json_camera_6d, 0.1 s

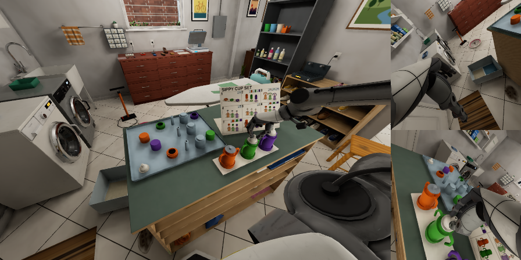R 289 26 631, -7 72 69, -90 -34 26, 13, tips 16 35 134, 26 63 135, 6 65 135, -11 46 61. L -636 243 217, 0 77 64, 46 57 -68, 104, tips 9 10 133, 25 -112 135, 6 -113 135, -11 -113 131. Base. Head -27 40. Camera 577, 0 -76 -64
{"right": {"position": [0.289, 0.026, 0.631], "rotation": [-0.422, 0.603, -0.677, -0.904, -0.337, 0.263], "gripper": 0.013, "thumb": [0.016, 0.035, 0.134], "index": [0.026, 0.063, 0.135], "middle": [0.006, 0.065, 0.135], "ring": [-0.011, 0.046, 0.061]}, "left": {"position": [-0.636, 0.243, 0.217], "rotation": [0.890, -0.292, 0.350, 0.455, 0.573, -0.682], "gripper": 0.104, "thumb": [0.009, 0.010, 0.133], "index": [0.025, -0.112, 0.135], "middle": [0.006, -0.113, 0.135], "ring": [-0.011, -0.113, 0.131]}, "base": [0.000, 0.000, 0.000], "head": [-0.472, 0.699]}

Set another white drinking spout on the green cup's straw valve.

{"right": {"position": [0.288, 0.025, 0.631], "rotation": [-0.422, 0.603, -0.677, -0.904, -0.337, 0.263], "gripper": 0.023, "thumb": [0.015, 0.031, 0.134], "index": [0.026, 0.070, 0.135], "middle": [0.006, 0.070, 0.135], "ring": [-0.011, 0.043, 0.068]}, "left": {"position": [-0.636, 0.243, 0.217], "rotation": [0.890, -0.293, 0.349, 0.456, 0.572, -0.682], "gripper": 0.104, "thumb": [0.009, 0.010, 0.133], "index": [0.025, -0.112, 0.135], "middle": [0.006, -0.113, 0.135], "ring": [-0.011, -0.113, 0.131]}, "base": [0.000, 0.000, 0.000], "head": [-0.471, 0.699]}
